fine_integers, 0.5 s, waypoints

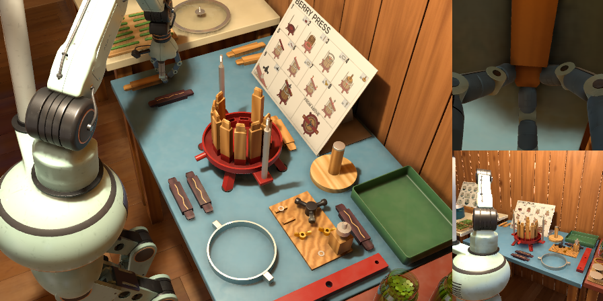R 337 419 22, 0 0 -100, 52 85 0, 17, tips 0 -20 146, 16 11 145, -9 5 143. Base. Camera -53 -915 1136, 28 62 -73, 91 -42 -1
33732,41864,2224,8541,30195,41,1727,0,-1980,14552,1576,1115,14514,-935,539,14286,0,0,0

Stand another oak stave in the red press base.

33719,41847,10027,8541,30198,46,204,0,-1384,14350,1085,319,14227,-805,480,14238,-9,3,0
